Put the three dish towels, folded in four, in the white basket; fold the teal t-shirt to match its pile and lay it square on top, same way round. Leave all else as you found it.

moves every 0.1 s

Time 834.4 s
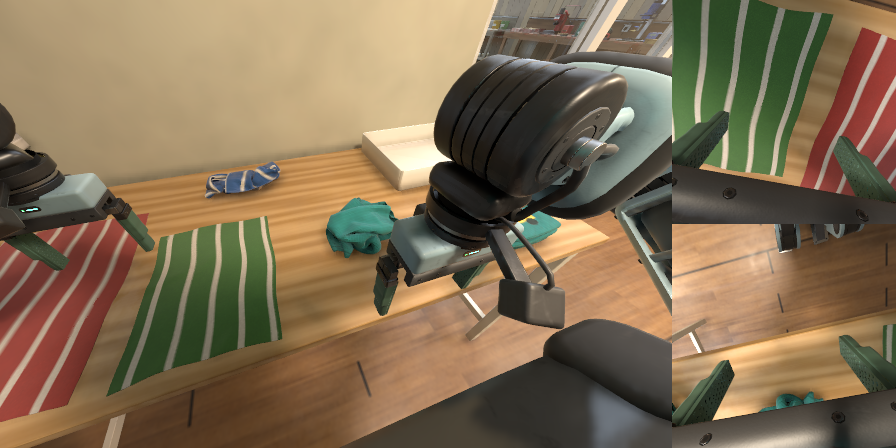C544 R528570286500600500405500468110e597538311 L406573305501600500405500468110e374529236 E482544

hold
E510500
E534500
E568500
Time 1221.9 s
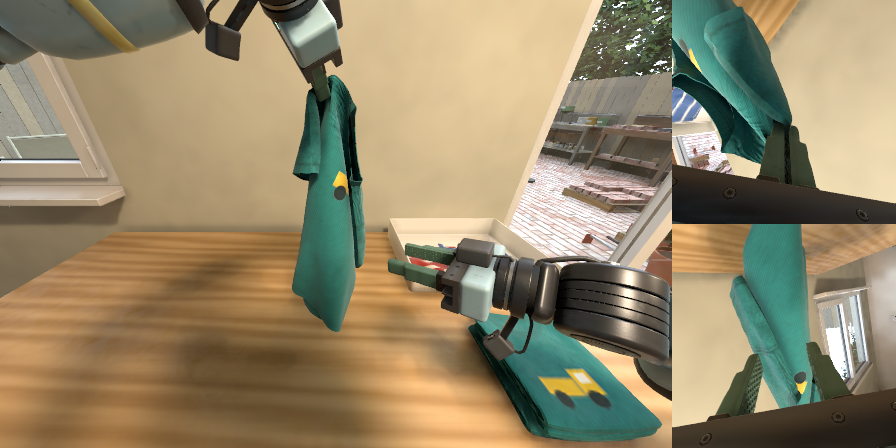C528 R524556323427521565434500425047e633561256 L492497353515561577453436560002e425502278 E500528

R495501504500506500500 L497500506500489499500
R495502505499507500500 L497500505500489500500e514502503
R495501504500506500500 L496500505501488500500
R495501504500506500500e491503511 L497501506501489500500
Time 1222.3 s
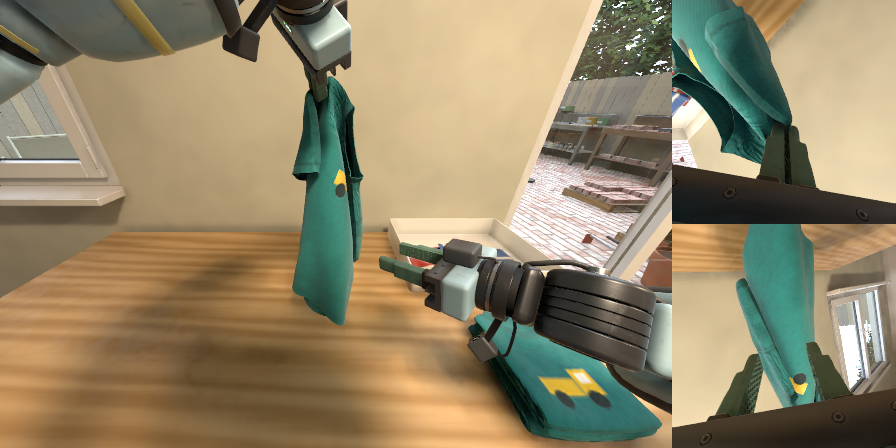C528 R522557325433521572427500432047e629565260 L491497355502561579443436551002e431502279 E500528

R496501503500505500500 L498499504500491500500
R497500502500504500500 L498499503500493500500
L499500501
hold
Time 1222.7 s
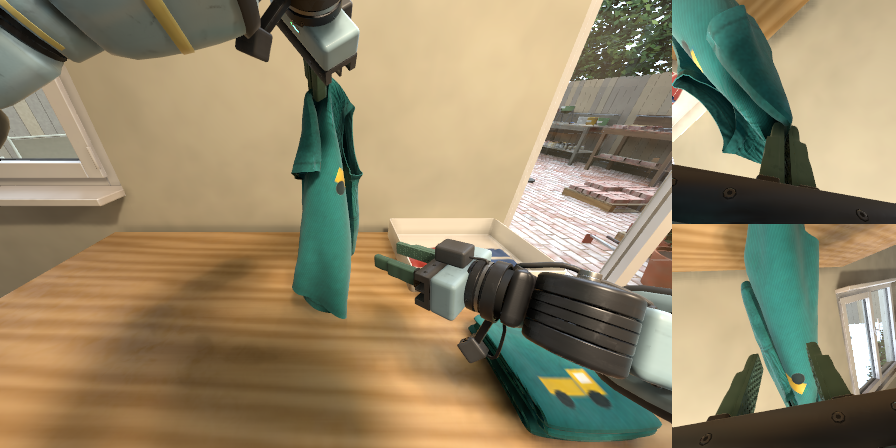C528 R521557326437520575424500435047e627565263 L490497356496561579440436547002e435501279 E500528

hold
L500500500
hold
hold
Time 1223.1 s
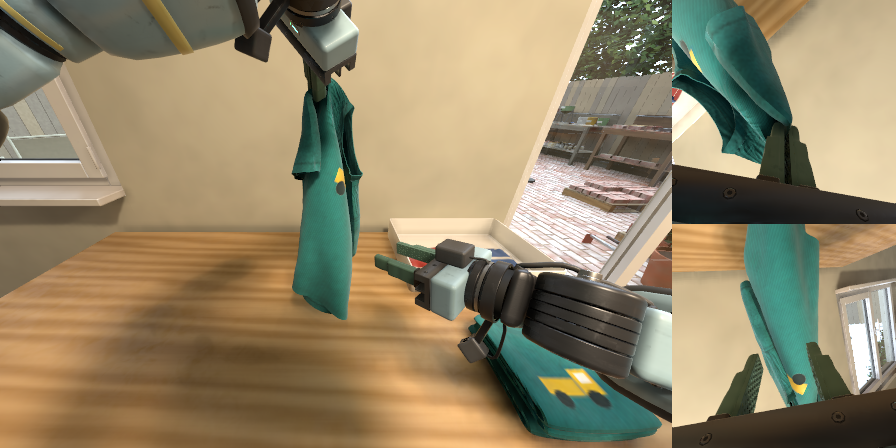C528 R521557326437521575424500435047e627565263 L490497356496561579440436547002e434501279 E500528

hold
hold
hold
hold
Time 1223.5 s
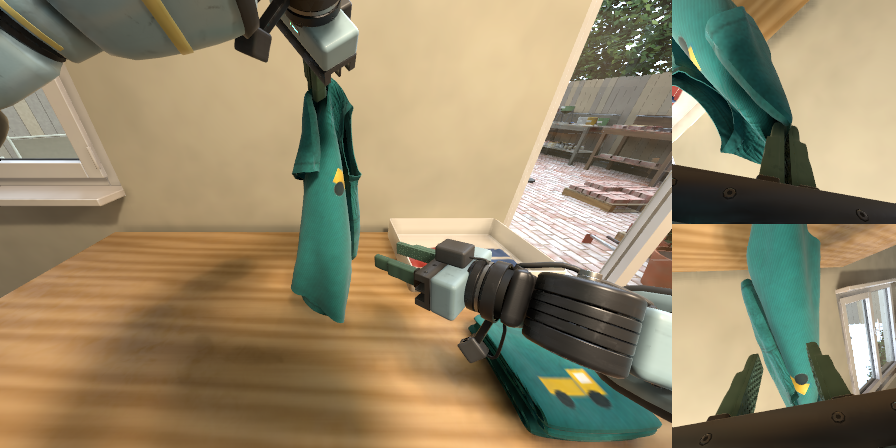C528 R521557326437521575424500435047e627565263 L490497356496561579440436547002e434501279 E500528

hold
hold
hold
hold
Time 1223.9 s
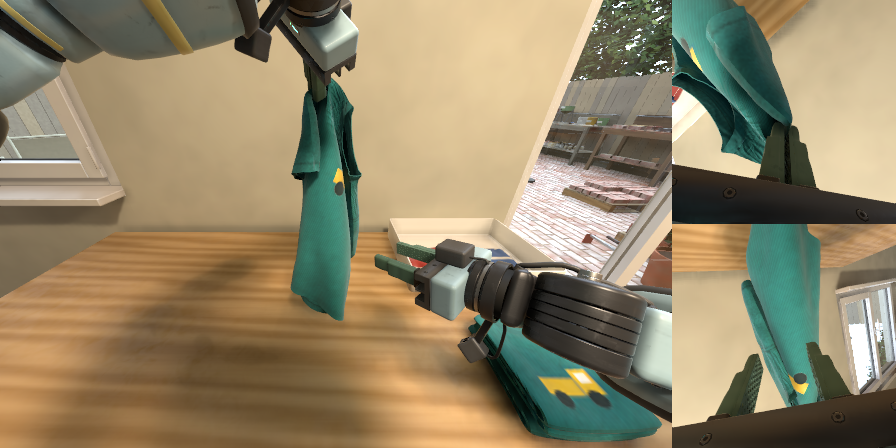C528 R521557326437521575424500435047e627565263 L490497356496561579440436547002e434501279 E500528

hold
hold
hold
hold
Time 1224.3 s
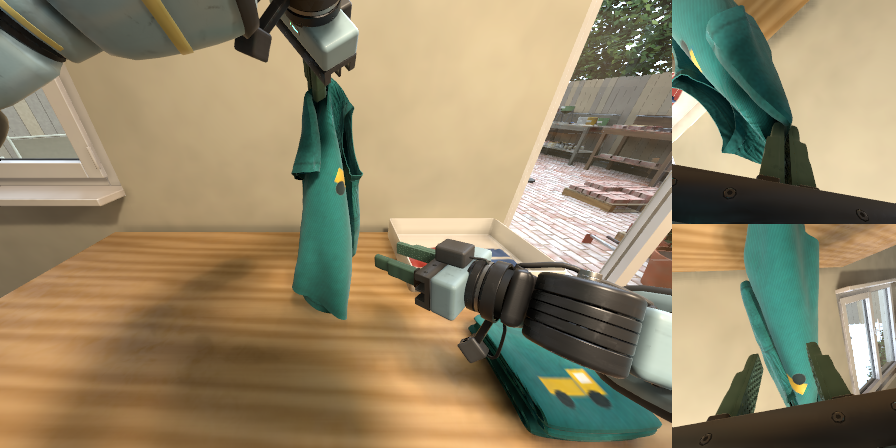C528 R521557326437521575424500435047e627565263 L490497356496561579440436547002e434501279 E500528

hold
hold
hold
hold
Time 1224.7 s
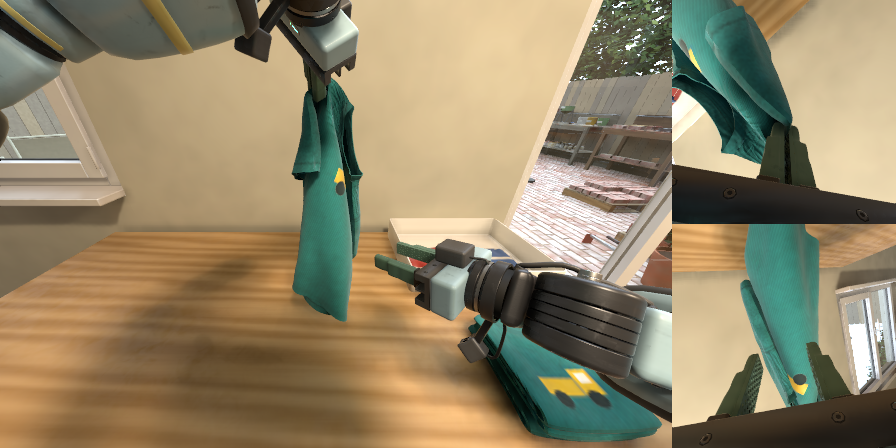C528 R521557326437521575424500435047e627565263 L490497356496561579440436547002e434501279 E500528

hold
hold
hold
hold
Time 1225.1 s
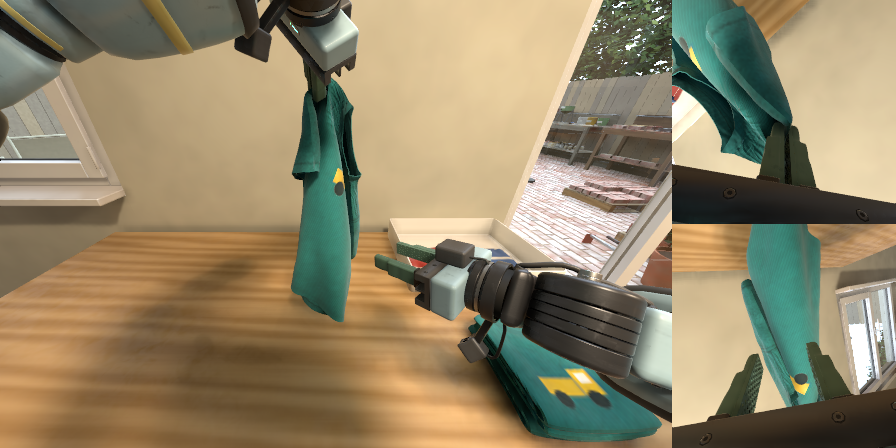C528 R521557326437521575424500435047e627565263 L490497356496561579440436547002e434501279 E500528

hold
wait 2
R499498505500499500497
R498497511500498500500
R496496515501497500500
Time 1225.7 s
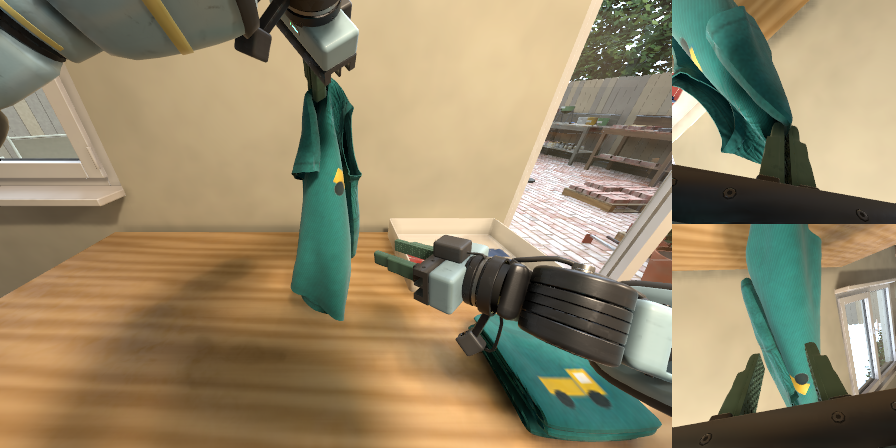C528 R521556328436521574425500434044e626565264 L490497356496561579440436547002e434501279 E500528

R496495516501496500500
R495494518501496501500
R495493519501496501496
R496493519501496500500
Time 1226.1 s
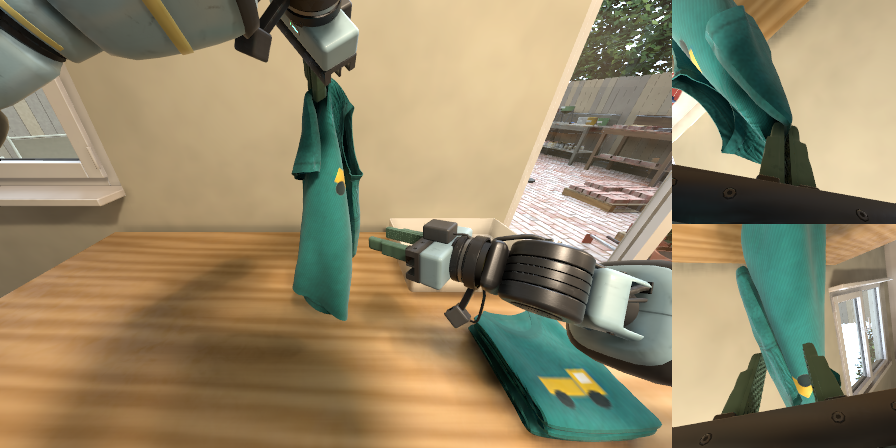C528 R519554336431519570429500430040e624563267 L490497356496561579440436547002e434501279 E500528

R496494519501496500500
R495494519500496501500
R494495518500497501500
R493497515501498501500
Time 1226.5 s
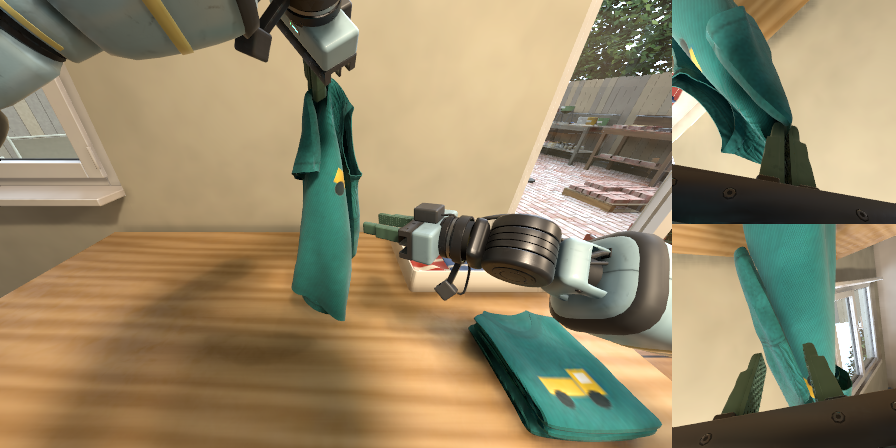C528 R516551344427518566433500426040e621560271 L490497356496561579440436547002e434501279 E500528

R492499513501498500500
R491500511
R491501510
R490503509
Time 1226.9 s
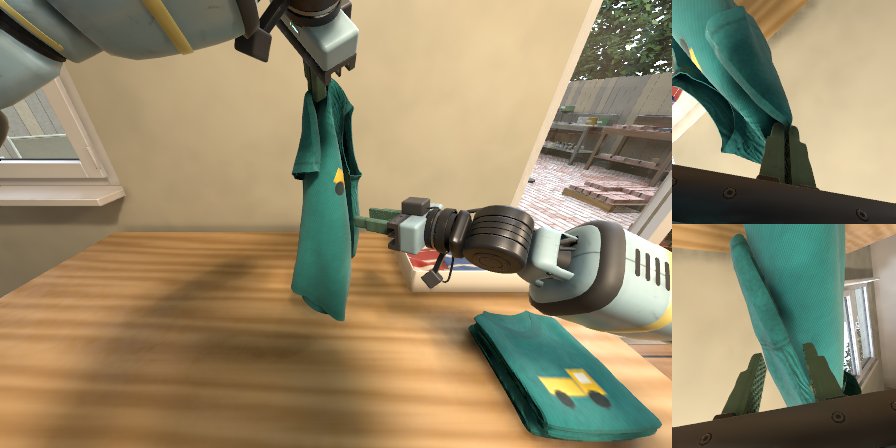C528 R513551349426517565434500425040e617559275 L490497356496561579440436547002e434501279 E500528

R490503509
R490503509
R491502508
R492502507
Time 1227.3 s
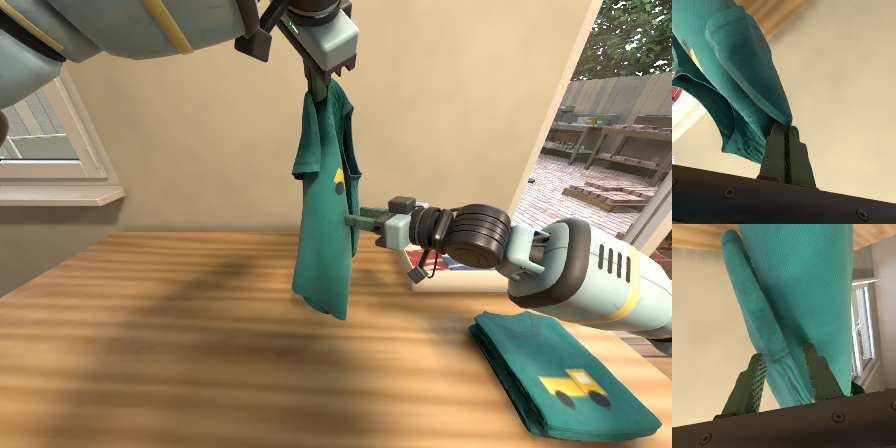C528 R508552353426517565434501425040e612560278 L490497356496561579440436547002e434501279 E500528

R494501506
R496501503500500500497
R499500501500500500496
R501500500499500500490
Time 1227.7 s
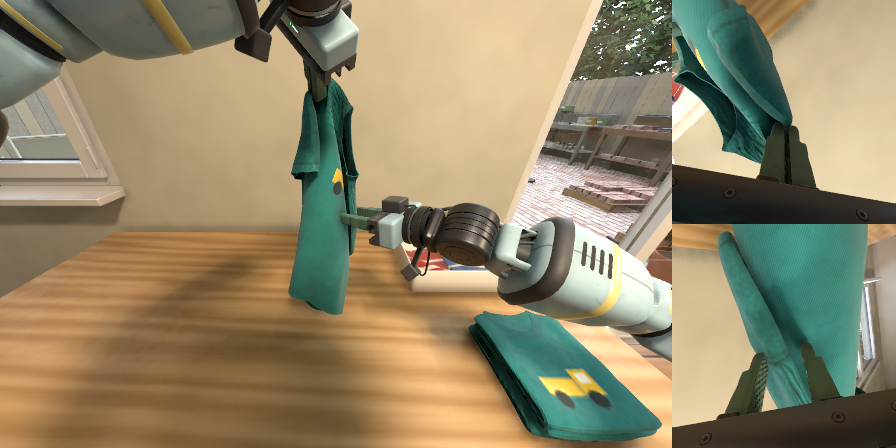C528 R506553355426518565434501425036e611561280 L490497356496561579440436547002e435501279 E500528

R501500500500500500503
R500500500e502497499
hold
hold
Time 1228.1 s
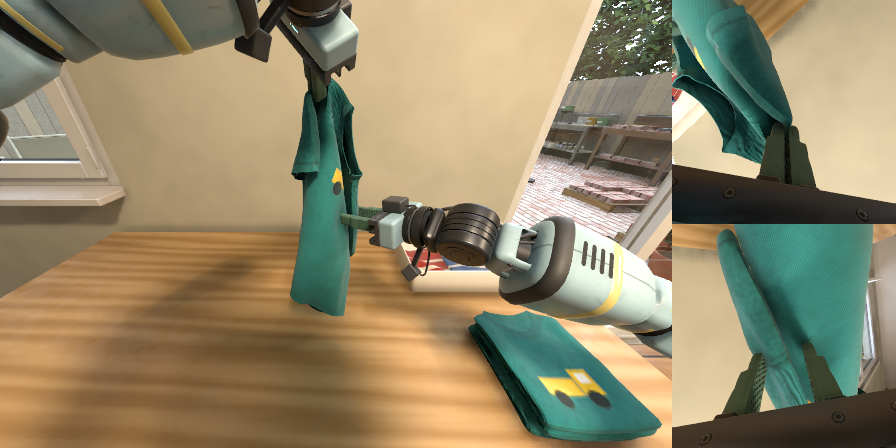C528 R506553355426517565434501425039e611560280 L490497356496561579440436547002e434501279 E500528

hold
R500500500
hold
hold
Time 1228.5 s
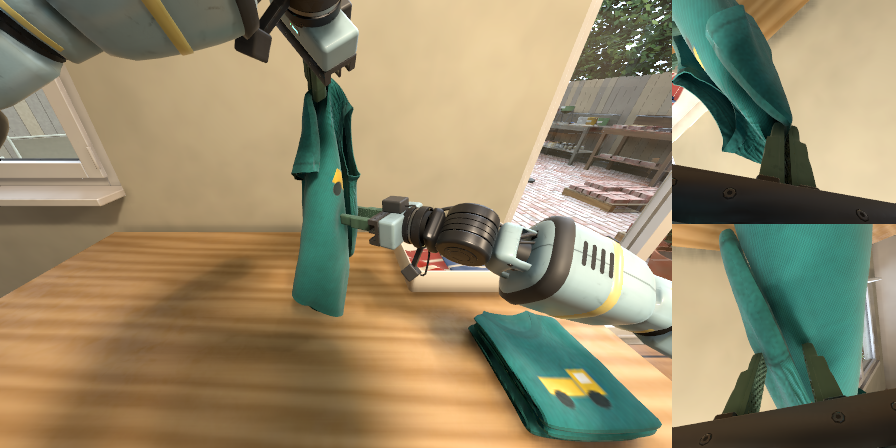C528 R506553355426518565434501425039e611559280 L490497356496561579440436547002e434501279 E500528

hold
hold
hold
hold
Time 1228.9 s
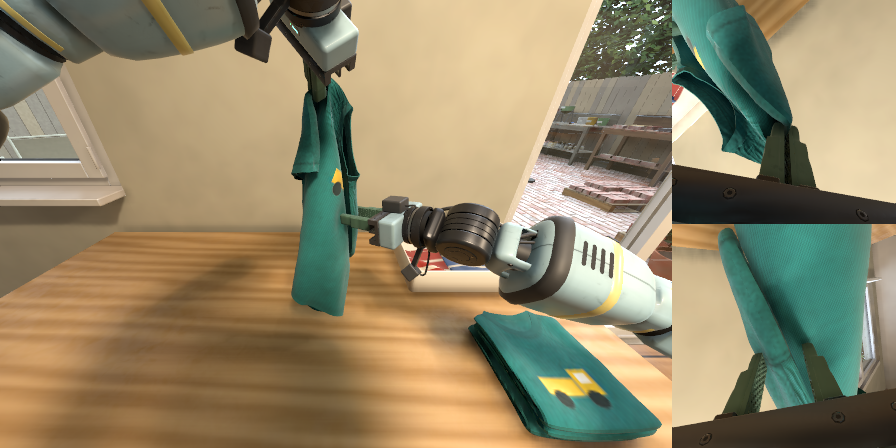C528 R506553355426518565434501425039e611559280 L490497356496561579440436547002e434501279 E500528

hold
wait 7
R500500502500500500490
R499500503500500500490
R498501503500500500490
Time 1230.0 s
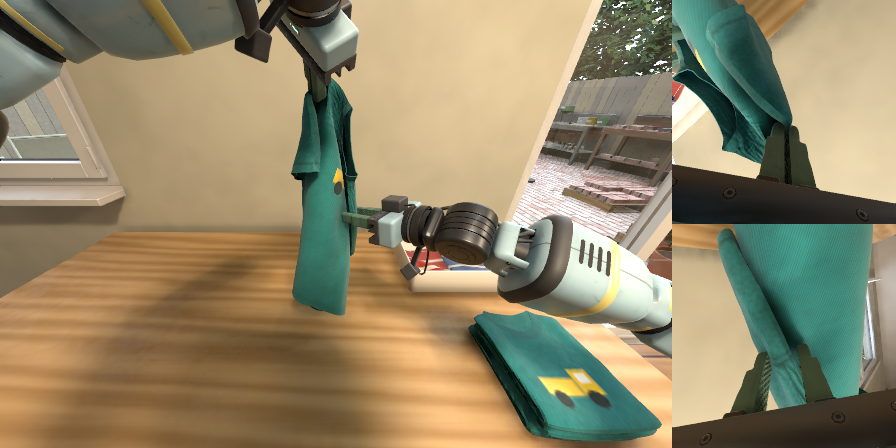C528 R506553356426518565434501425029e610559280 L490497356496561579440436547002e434501279 E500528

R497501503500500500493
hold
hold
R500500500500500500490
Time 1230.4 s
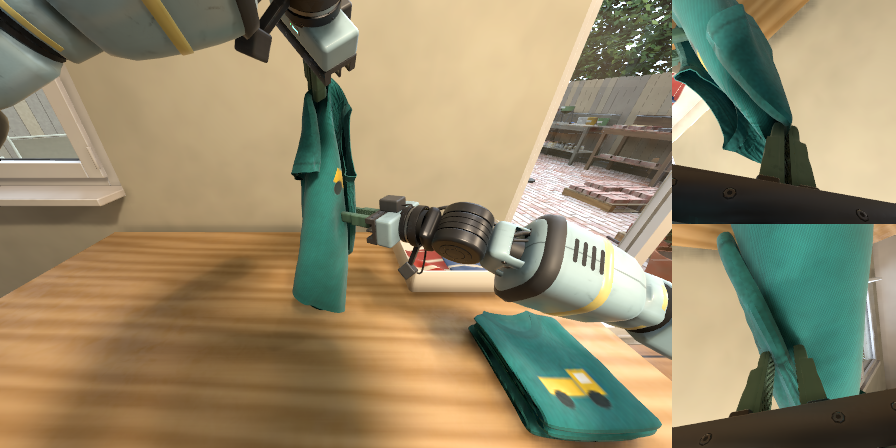C528 R505553356426518565434501425015e610559281 L490497356496561579440436547002e434501279 E500528

hold
hold
hold
R500500500500500500494
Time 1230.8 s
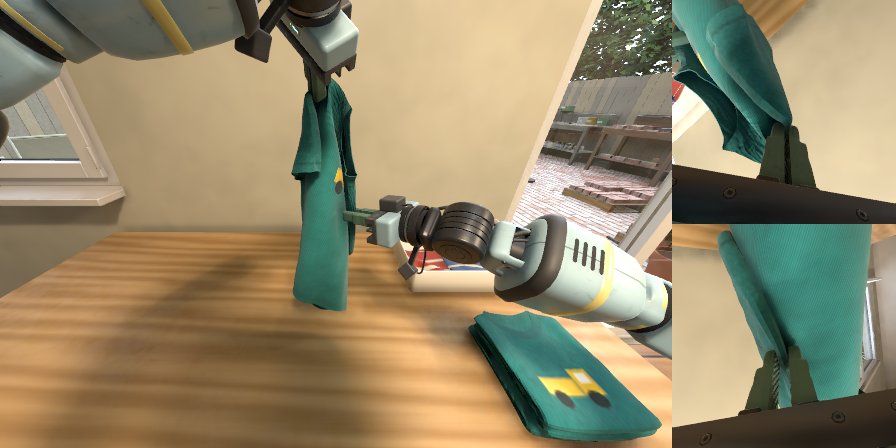C528 R505553356426518565434501425005e610559281 L490497356496561579440436547002e434501279 E500528

R500500500500500500494
hold
hold
hold
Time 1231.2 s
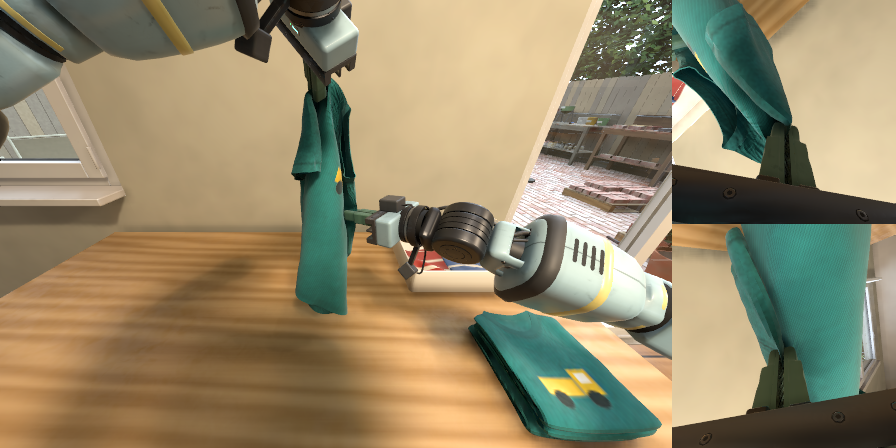C528 R505553356426518565434501425003e610559281 L490497356496561579440436547002e434501279 E500528

hold
hold
hold
hold
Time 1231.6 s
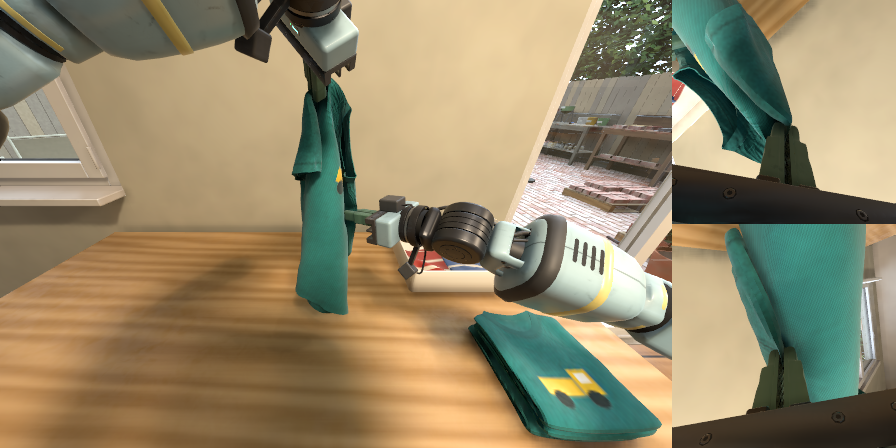C528 R505553356426518565434501425003e610559281 L490497356496561579440436547002e434501279 E500528

hold
hold
hold
hold
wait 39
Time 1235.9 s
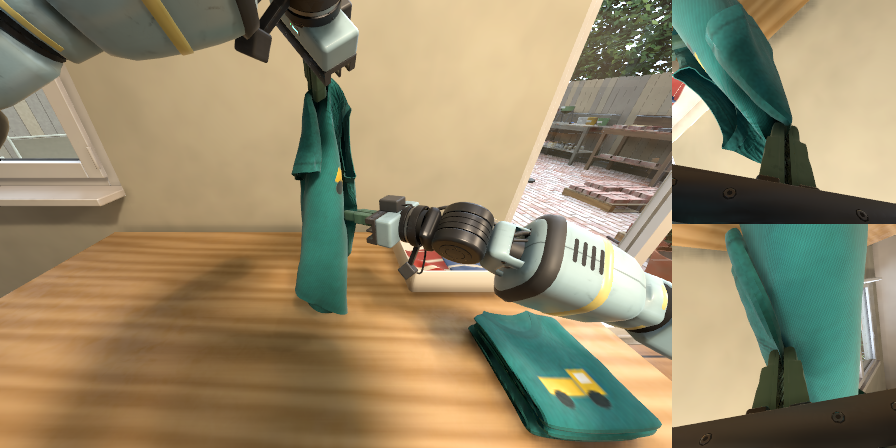C528 R505553356426518565434501425003e610559281 L490497356496561579440436547002e434501279 E500528

R503498499500500498500 L498500500500501500500
R507495499501500495500 L495501499500502501500
R509493498502499492500 L493501498500503502500
R510493498502499490500 L493502498499504502500
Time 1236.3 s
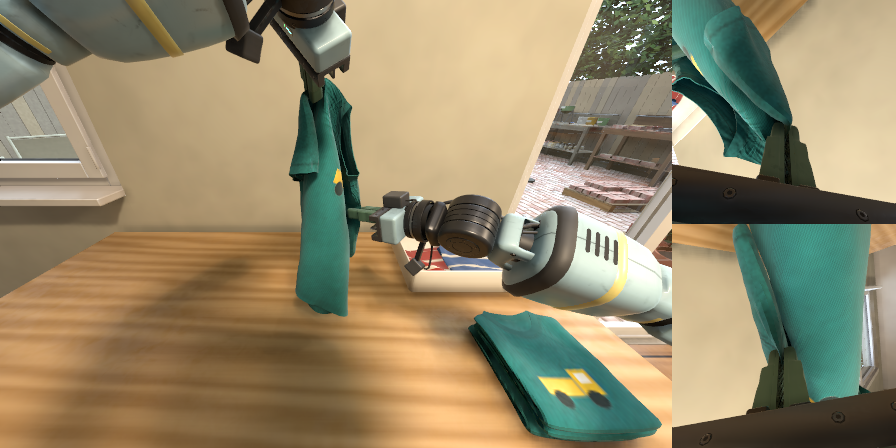C528 R508551356427522565435506424003e611555280 L489498355497561579442435549002e432501279 E500528

R511492498502499489500 L493502498499505503500
R512492498502499488500 L492502499500505503500
R512492498502499489500 L492502498500505503500
R512492498502498489500 L492502498499506503500
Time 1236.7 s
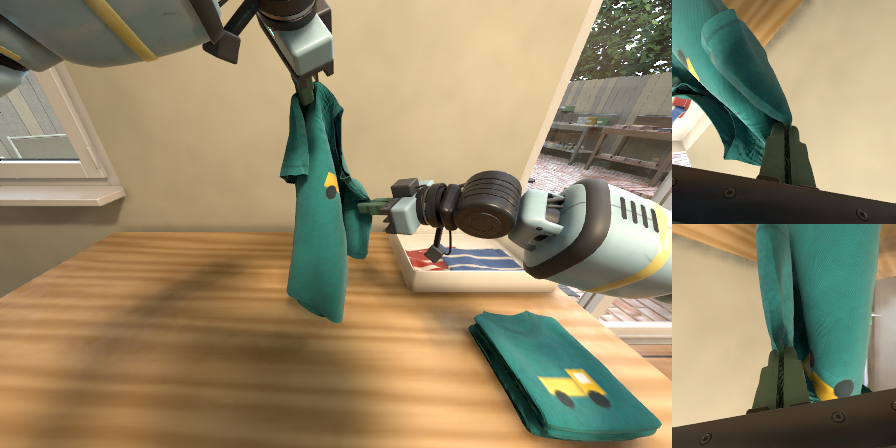C528 R513548355430532564438519424003e614546278 L485499355500562578449433553002e426502279 E500528

R512492498502498489500 L492502498499506503500
R512491498502499489500 L491502498499505503500
R510489498502499489500 L491502498499505503500
R509487498502499488500 L492502498500505503500
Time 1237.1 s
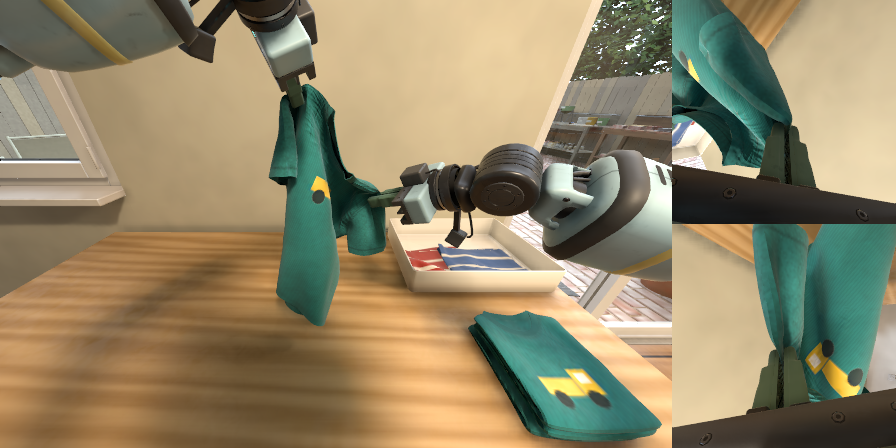C528 R518544354435541564445532423003e615540276 L482500354504563577457431559002e421504279 E500528

R508486498502499488500 L492502498500505503500
R508485498502499489500 L492502498499505503500
R507484498502499489500 L492502498499506503500
R506483498502499489500e495482499 L492502499499506503500
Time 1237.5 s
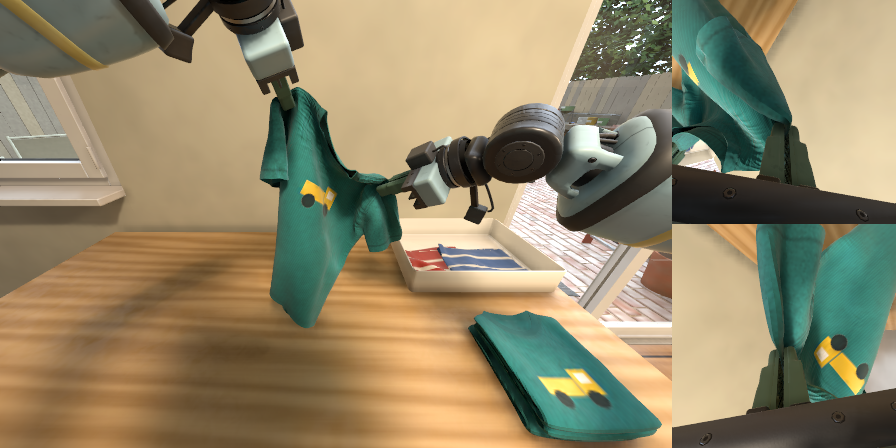C528 R521538353441549564451542423003e614533276 L478500353507564576463430562002e417505279 E500528

R506482498502499489500e495481498 L491502499499505502500
R507483498502499489500e494483499 L491502498500505502500
R507483499502499489500e493485500 L492502498500505503500
R505482499502498489500e492482499 L492502498499505503500
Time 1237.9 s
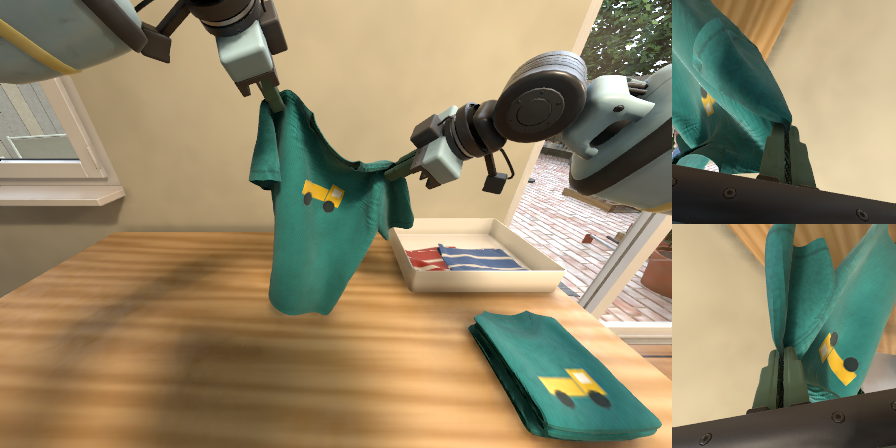C528 R525530353449557565462553424003e611526276 L474501352511565575472429565002e412507278 E500528

R504483498502499489500e490482500 L492502498499506503500
R502482498502499489500 L491502498500506503500
R499481498502499488500 L492502498500505503500
R498481498502499488500 L492502498499505503500
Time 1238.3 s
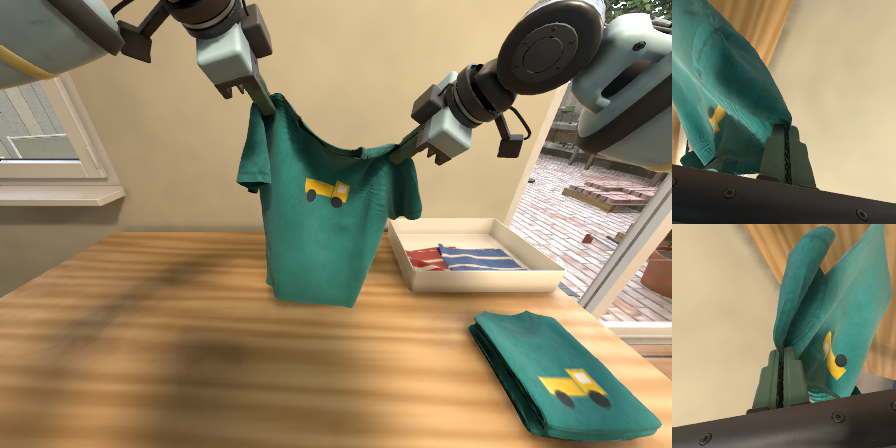C528 R526522352458563566474561425003e606518276 L471502351515566574481429568002e408508277 E500528

R498481498502499489500 L492502498499505503500
R497481498502499489500 L492502498499505503500
R497481498502499489500 L491502498499505503500
R497481498503499489500 L491502499500505503500
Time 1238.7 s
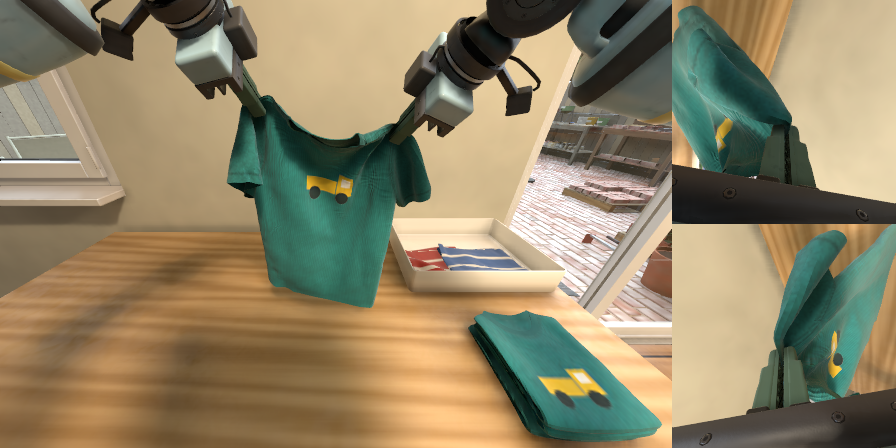C528 R524513351468567567486566426003e599511276 L467503350517568571489429570002e404510277 E500528

R497481499503499489500 L492502499500506503500
R498483499502499489500e482490503 L493502498499506503500
R498485499501499491500e485493502 L494501498499504503500
R498488499501499494500 L495501499500503502500
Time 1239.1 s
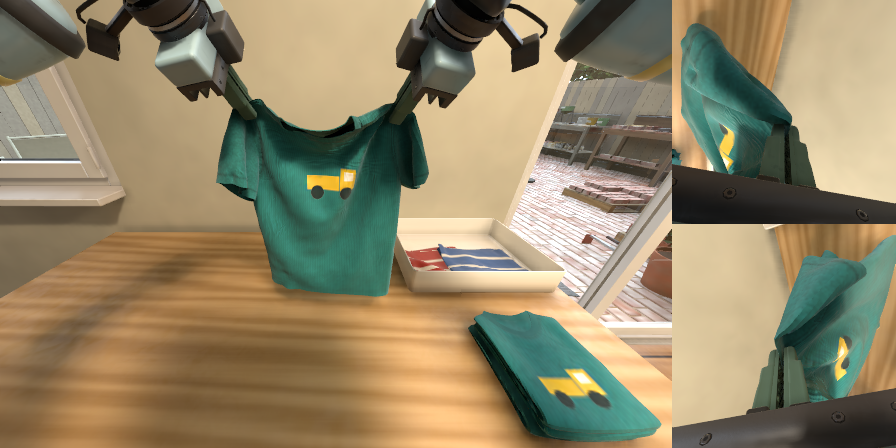C528 R523506350477569568498570428003e592506277 L464504350520569570498429571002e402511276 E500528

R499493499
hold
L500500500
hold
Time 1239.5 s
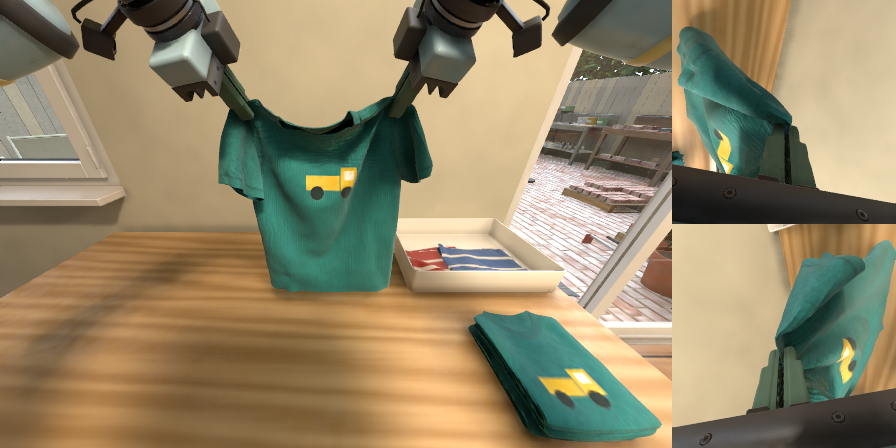C528 R523504350479569569500570429003e590505276 L463504350520569569499429571002e401511276 E500528

hold
hold
hold
hold
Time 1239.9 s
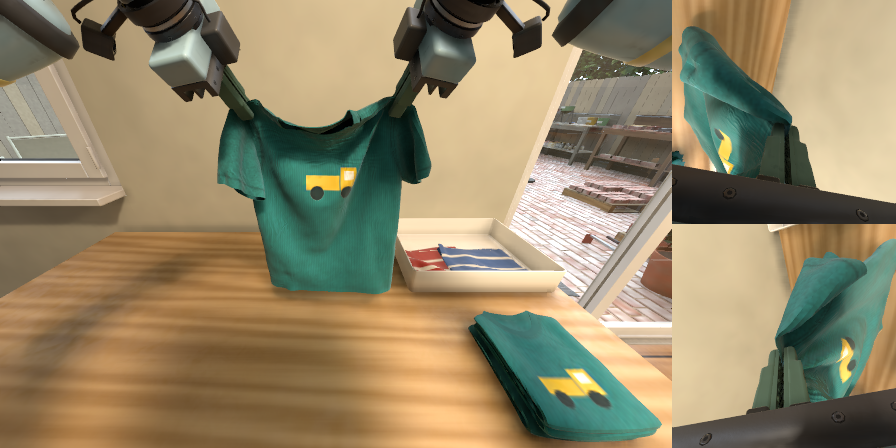C528 R523504350479569569500570429003e590505276 L463504350520569569499429571002e401511276 E500528

hold
hold
hold
hold
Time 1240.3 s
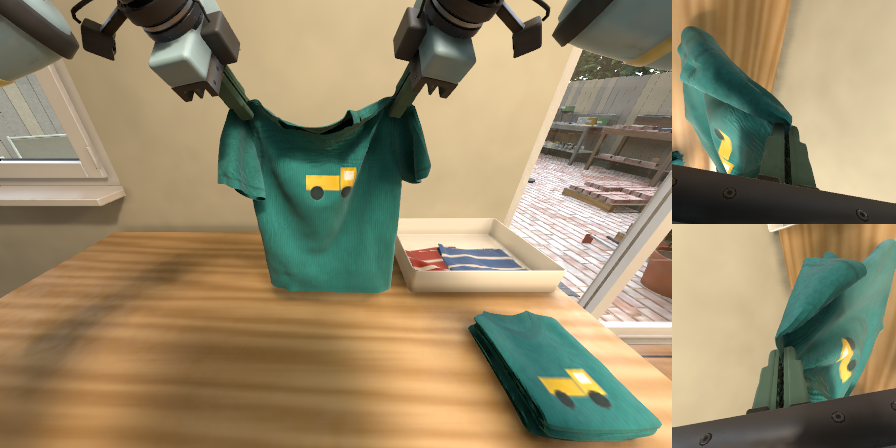C528 R523504350479569569500570429003e590505276 L463504350520569569499429571002e401511276 E500528

hold
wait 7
E500505
E500525
E500553
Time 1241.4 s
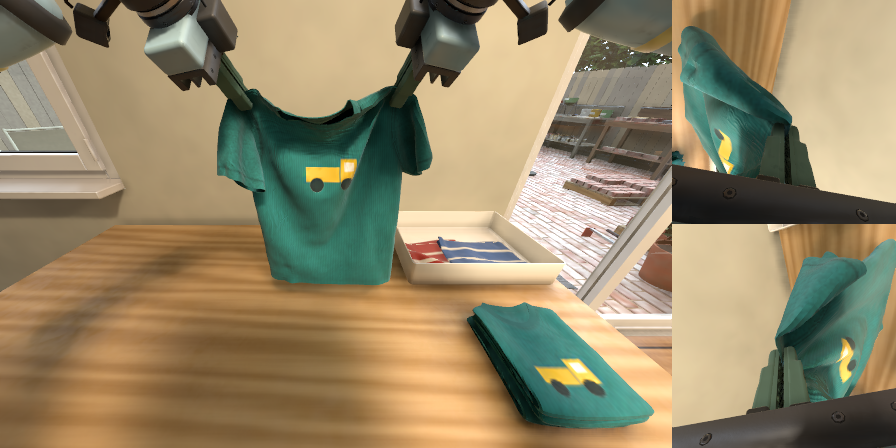C530 R523503350479569569500570429003e590504276 L463504350520569569499429571002e401511276 E500530

E500576
E500579
E500559
hold
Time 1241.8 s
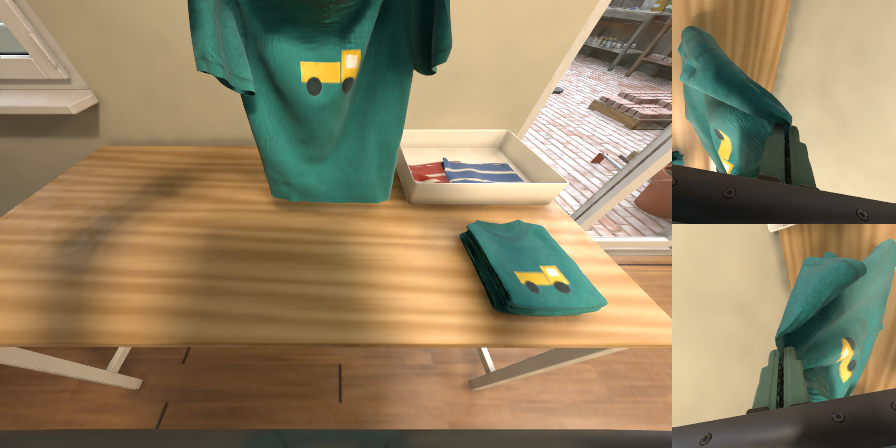C549 R522496353478569569500570429003e590497280 L463496352520569569499429571002e401504278 E500549

hold
hold
hold
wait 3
B499503500
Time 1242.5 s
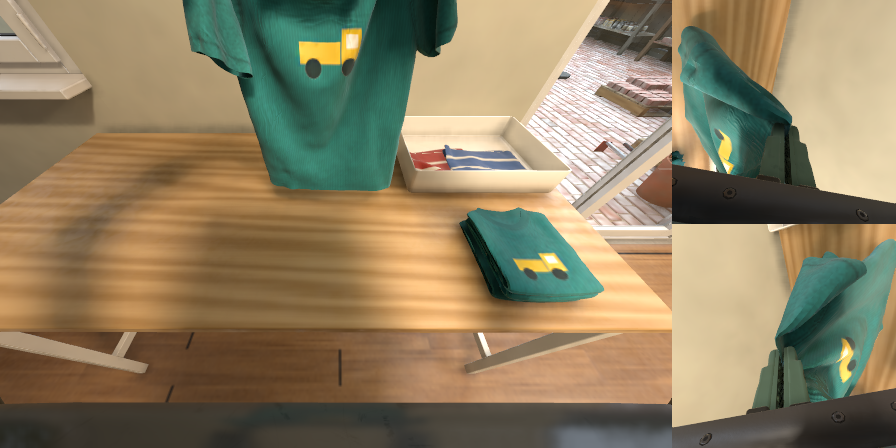C550 R522496354478569569500570429003e590496280 L463496353520569570499429571002e401503279 E500550

B497509500
B495517500
B493524501
B492528501
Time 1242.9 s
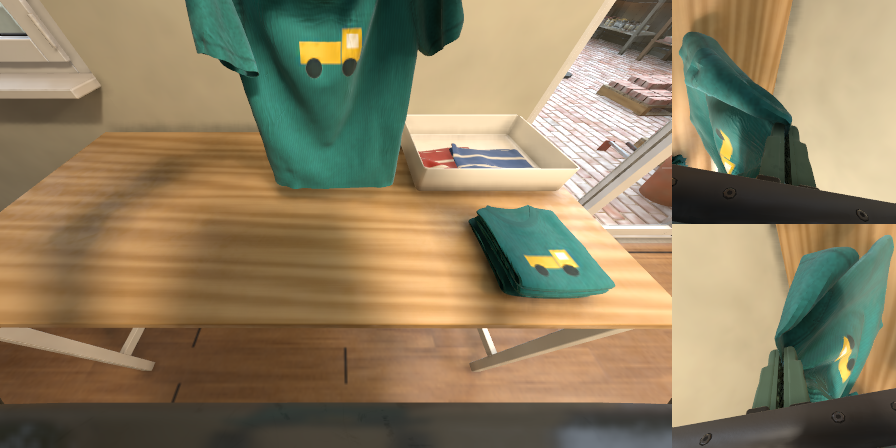C550 R522496354478569569500570429003e592496280 L462496353520569569499429571002e402503279 E500550

B491531501
B490531500
B491529500
B493524500
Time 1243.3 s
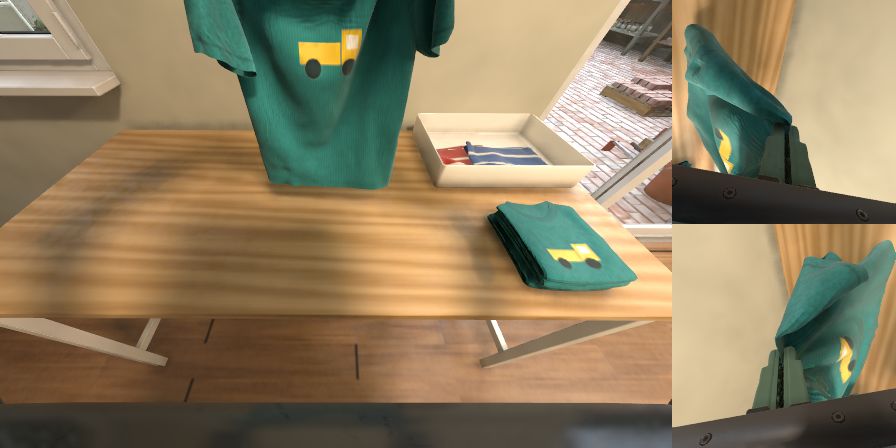C550 R522496354478569569500570429003e592496281 L462496353520569570498429571002e402503279 E500550

B495518501
B497510500
hold
hold
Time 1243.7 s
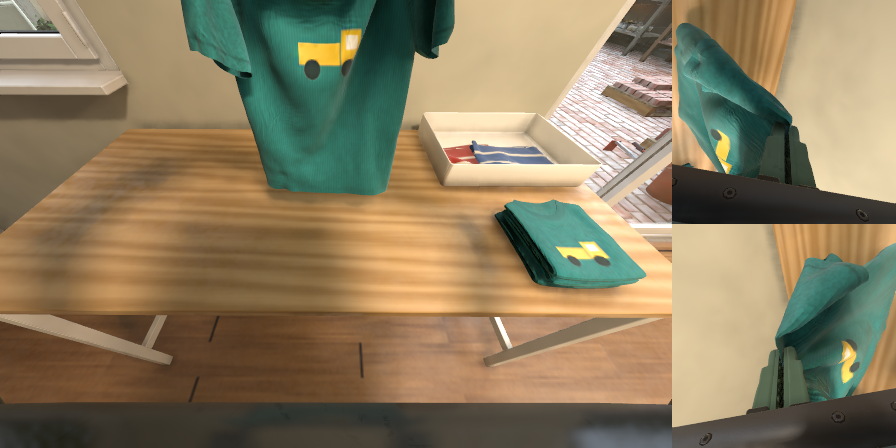C550 R522496354478569569500570429003e590496280 L463496353520569570499429571002e401503279 E500550

hold
hold
hold
hold
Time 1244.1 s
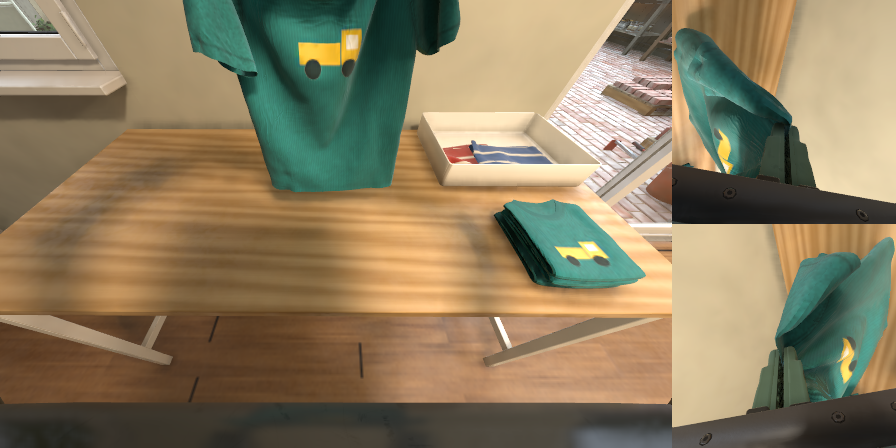C550 R522496354478569569500570429003e590496280 L463496353520569569499429571002e401503279 E500550

hold
hold
hold
hold
